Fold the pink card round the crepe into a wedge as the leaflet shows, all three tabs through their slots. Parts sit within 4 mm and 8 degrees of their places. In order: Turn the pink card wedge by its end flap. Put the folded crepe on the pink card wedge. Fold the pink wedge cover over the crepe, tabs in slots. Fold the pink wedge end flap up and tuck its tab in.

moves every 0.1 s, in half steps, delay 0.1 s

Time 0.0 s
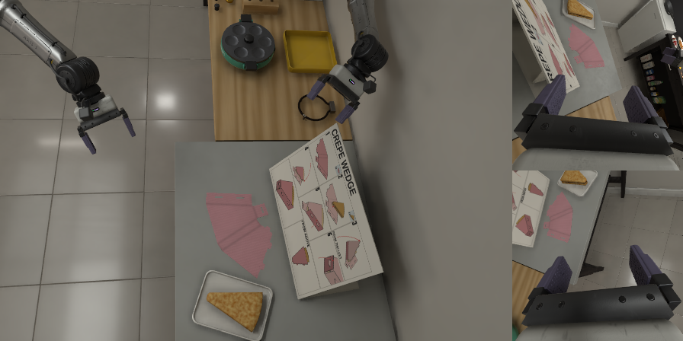C563 R440736382543567439413512452094e361677459 L574717407446557438416460537094e599694517

hold
L497500500
L491502502498500501500
L478506502494502502500e497502505
L465512505491504505500e496500511
L452514508487504506500e493500516
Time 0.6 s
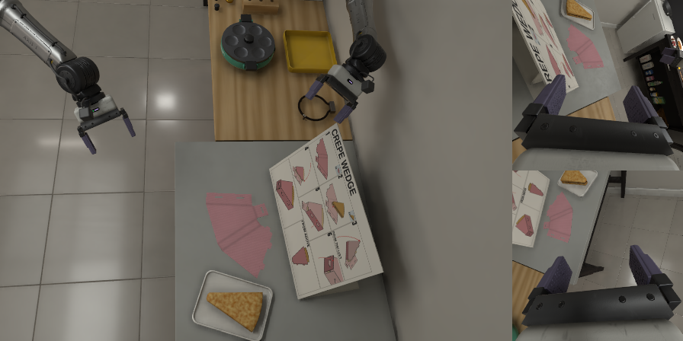C563 R440736382543567439413512452094e361677459 L571718407445555437417460538094e598695518

L439516514484502508500e486502521
L427518518480500511500e485504525
L421520523480498514500e483504530
L415518528479496515500e481504531
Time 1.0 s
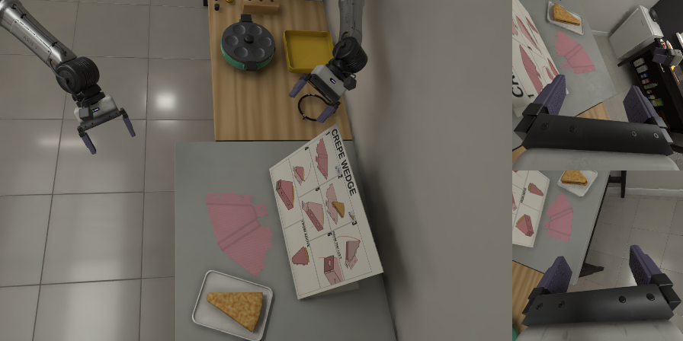C563 R440736382543567440413512452094e361677459 L558721410441543432420460544094e595695523

L411518536479492515500e478502536
L413518545480488514500e478500539
L415518554484482513500e476498543
L418518561488478510500e475496546
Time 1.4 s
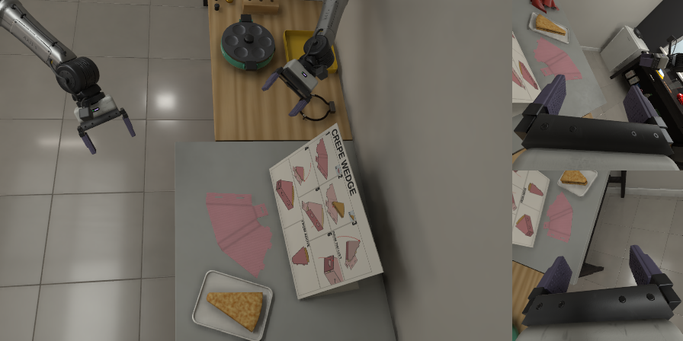C563 R440736382543567439413512452094e361677459 L541725418442527423421458545094e591695531

L425518569492474509500e475494546
L434522574498470507500e475492546
L441522579505468503500e474490544
L446522585512468498500e474488544
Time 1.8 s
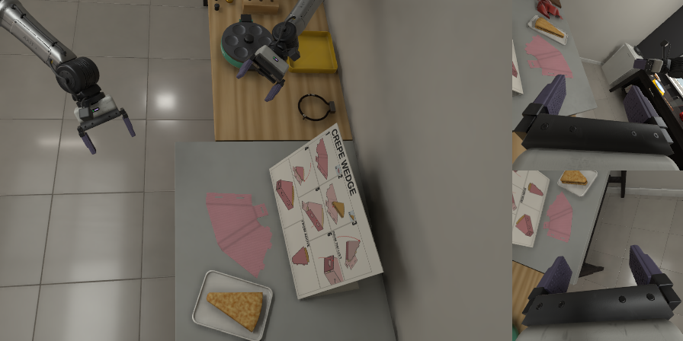C563 R440736382543567440413512452094e361677459 L526729433458520412416455530094e585694541

L452522590516470495500e476486543
L459522595519472492500e477486542
L463520594524474491500e479486538
L468520593527478489500e479486535
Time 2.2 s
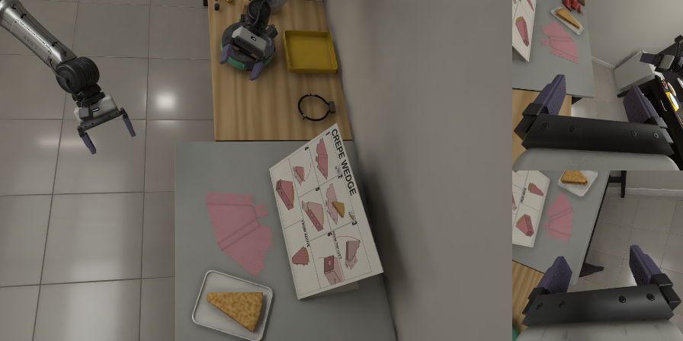C563 R440736382543567440413512452094e361677459 L516734452478533408410457506094e580691550

L474516588527482489500e482486532
L476512581524486488500e484486528
L480508570522490490500e488488523
L484504559519492492500e491490518
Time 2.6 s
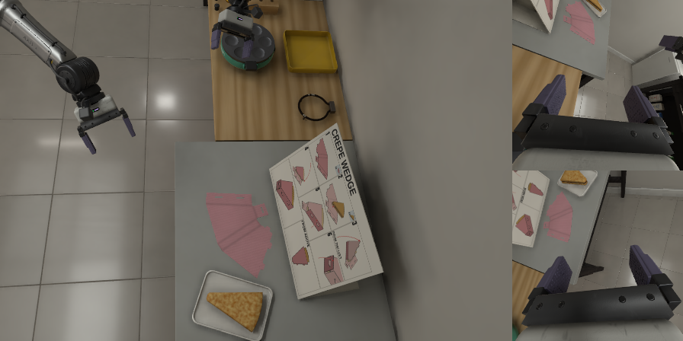C563 R440736382543567440413512452094e361677459 L511737470493550414407465488094e577688556

L490502544515494493500e493492513
L494502528510498497500e495494509
L497502513506500498500e498498504
hold
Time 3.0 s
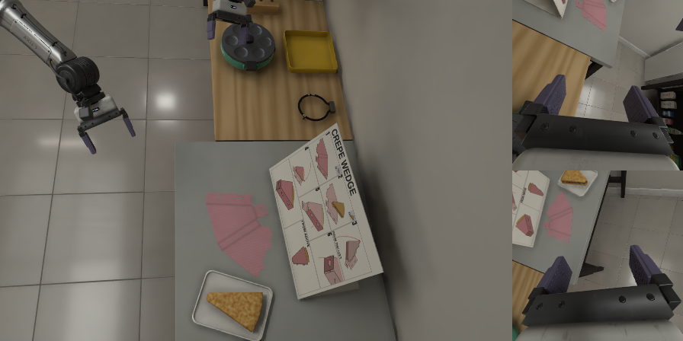C563 R440736382543567439413512452094e361677459 L509737478497559419406470482094e576687558

hold
hold
hold
R503504503503504497500
R507510505509510495500
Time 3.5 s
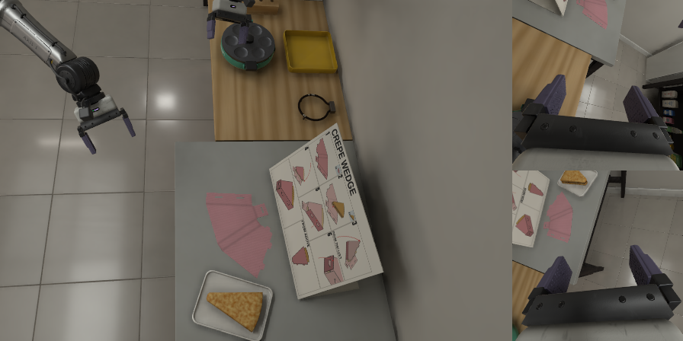C563 R440737382543567440413513453094e361677459 L509737478498559419406471481094e576687558

R510518510514516491500e512512498
R514524511517520489500e514514499
R517530517523526487500e520520499
R522534521529534484500e524526501
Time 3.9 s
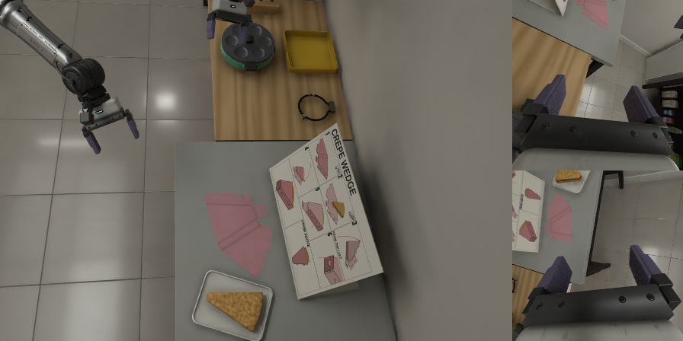C563 R443741384540571442409524467094e364680459 L509737478498559419406471481094e576687558

R526540525532540482500e528530503
R530542530535546479500e534532503
R532544536538550480500e537534504
R536546541539556481500e541536506
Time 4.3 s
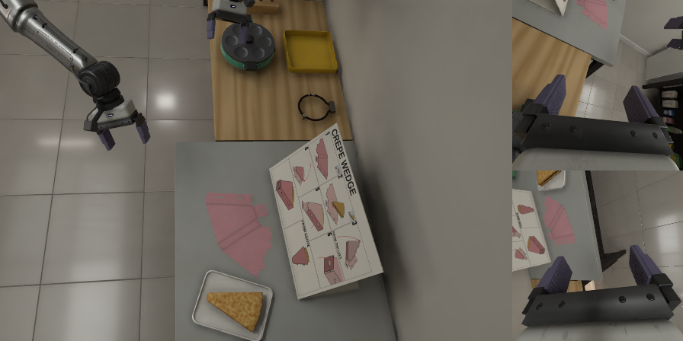C563 R448750390533580449409541505094e371687460 L509737478498559419406471481094e576687558

R538548547539560481500e543538506
R540546550539564481500e546536509
R540542552540566483500e549536509
R543540556540568486500e551536512
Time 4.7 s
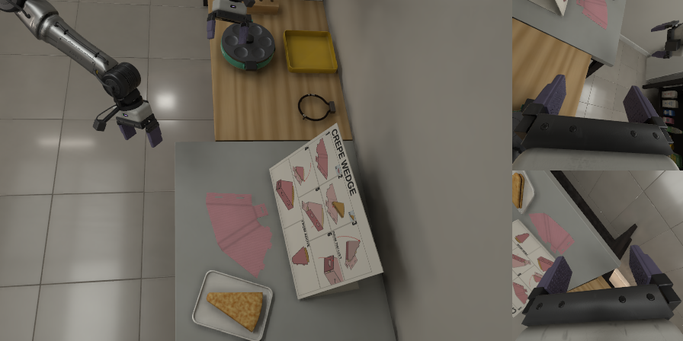C563 R456759400524589460429543555094e380694462 L509737478498559419406471481094e576687558

R545536559540568488500e553536511
R544532560536568491500e553532514
R542528561533568493500e553530514
R541524560532566498500e551526515
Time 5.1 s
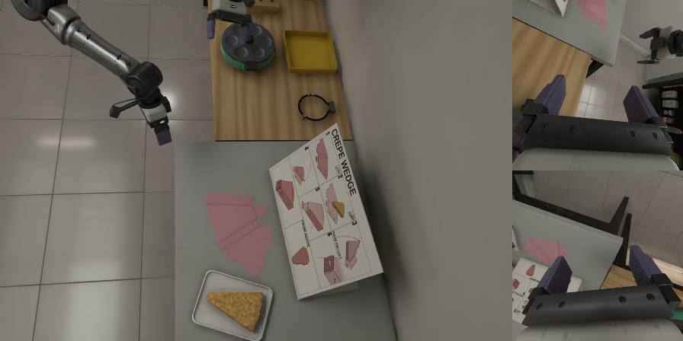C563 R465766413515596475468528590094e391701465 L509737478498559419406471481094e576687558

R540518558528562500500e550524514
R537514555525558503500e545522515
R533510550521554504500e541520513
R531508544519548505500e539516512
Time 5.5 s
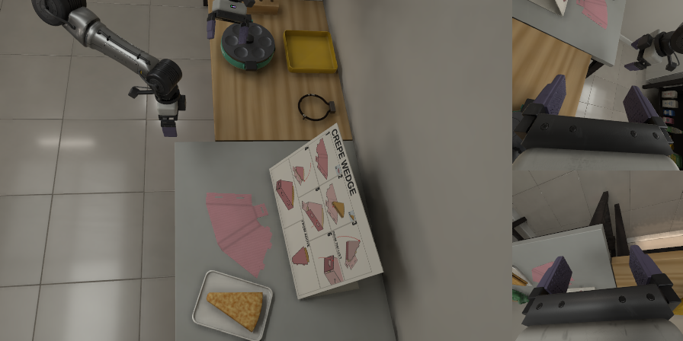C563 R473769424506599489509510599094e400706468 L509737478498559419406471481094e576687558

R527504540517540505500e534512511
R523502535514534504500e529510510
R517502527509528505500e522508508
R511500520507520505500e518506506
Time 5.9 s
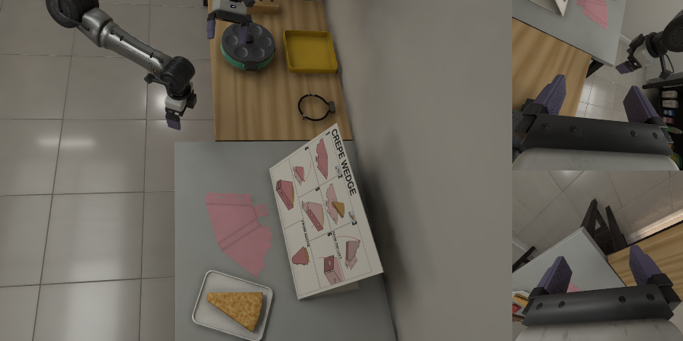C563 R478770431501600498534501594094e406708470 L509737478498559419406471481094e576687558

R507500512504512502500e511502504
R505500506503506500500e504500502
hold
R500500500
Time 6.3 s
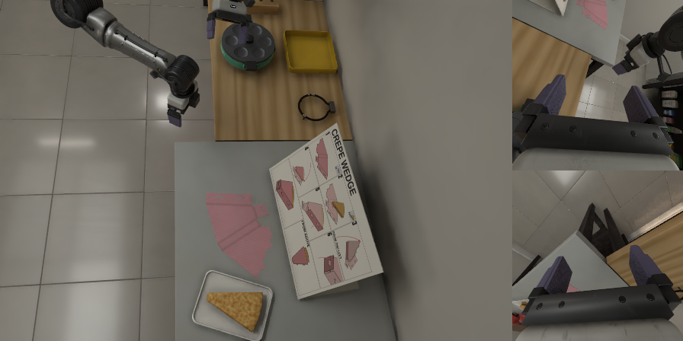C563 R479770433500600500539500592094e408709470 L509737478498559419406471481094e576687558

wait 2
B503500500
B511500500
B523500500
B535500500
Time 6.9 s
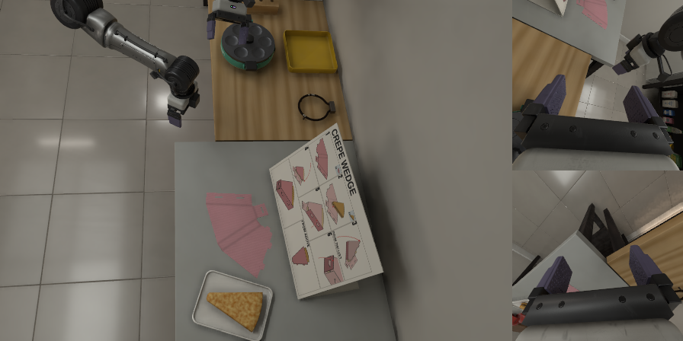C563 R479770431500600500539500592094e408709466 L509737476498559419406471481094e576687553

B545500499
B554500499
B561501499
B566501500
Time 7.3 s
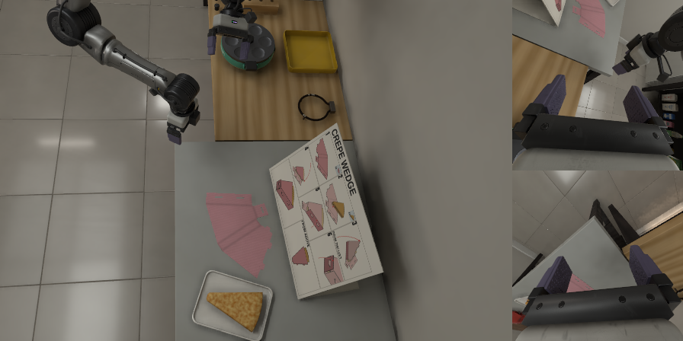C563 R481770411500600500539500592094e410709445 L511737457497559419406471482094e578687532

B569500500
B570500499
B569501499
B566501499
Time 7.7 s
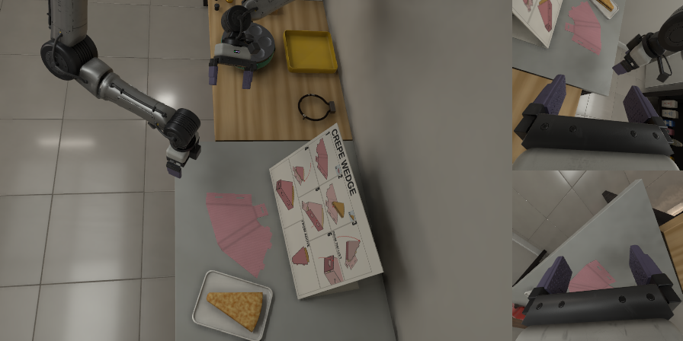C563 R483770383500600500539500592094e412709417 L513737428497559419406471482094e581687504

B561500500
B554500500
L498500501 B545501500
B534501499
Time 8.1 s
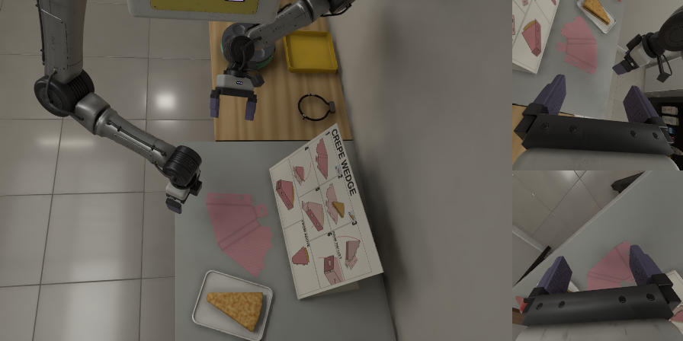C563 R485770358500600500540500592094e414709394 L515737403497559419406471482094e583687481

B523500499
B512500500
B503500504
B499500514
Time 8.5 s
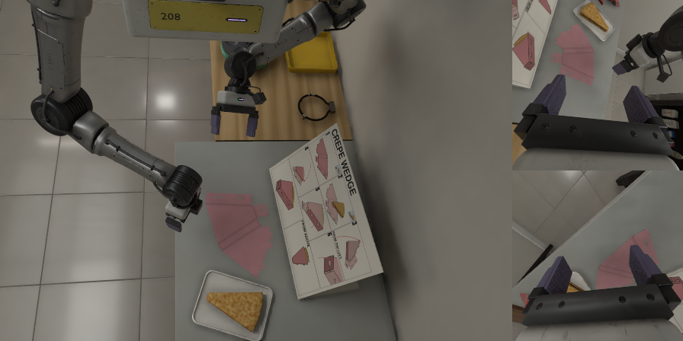C563 R486770350500600500540500592094e415709387 L516737394497559419406471482094e583687474

B499500527
B500500540
B501500551
B501500561
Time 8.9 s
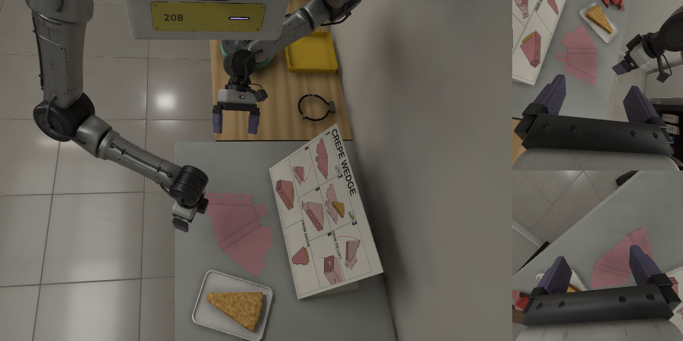C563 R492770350500600500532500595094e419709380 L518737397504559419408471474094e577687484

B501500570
B500500576
B500500579
B500500581
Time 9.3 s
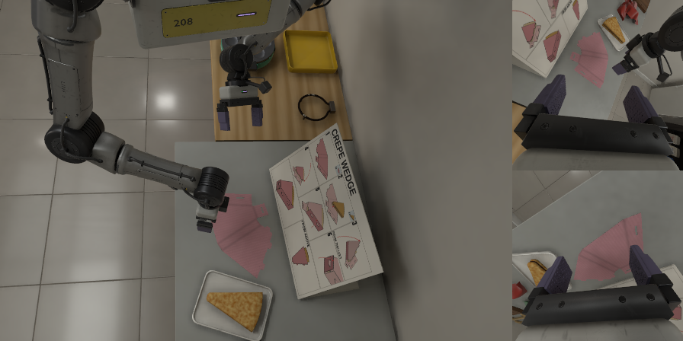C563 R507770351500600500512500599094e430709365 L523737403520559422415471456094e563687500

B500500581
B500500578
B500500573
B500500566
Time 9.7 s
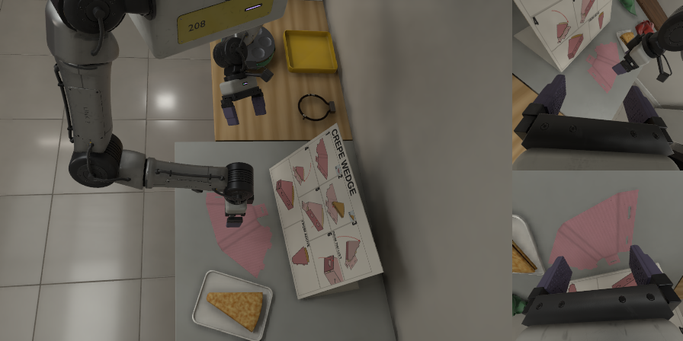C563 R523770356500600500489500599094e444709353 L526737410537559428427471438094e544687514

B500500557
B500500546
B500500534
B500500521
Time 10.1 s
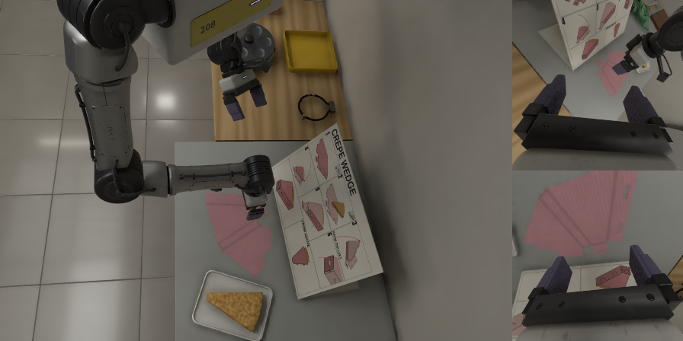C563 R532770362500600500474500597094e454709346 L528737415548559435438471427094e531687520

hold
hold
hold
hold
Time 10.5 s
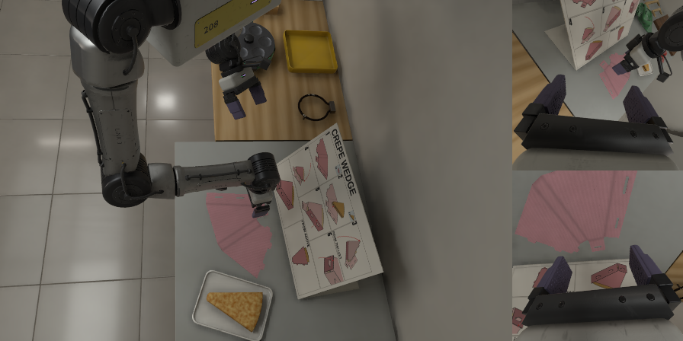C563 R534770363500600500472500596094e455709346 L528737416550559436439471426094e529687520

hold
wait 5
R508514501500500500466
R518530503
R533554506500498500500
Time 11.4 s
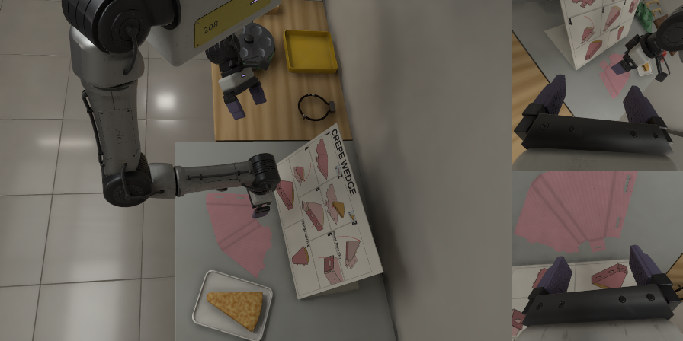C563 R536773363500600500472500596093e457709347 L528737416550559436439471426094e529687520

R542570507500496500500
R546578509
R543576509500498500500
R531566506
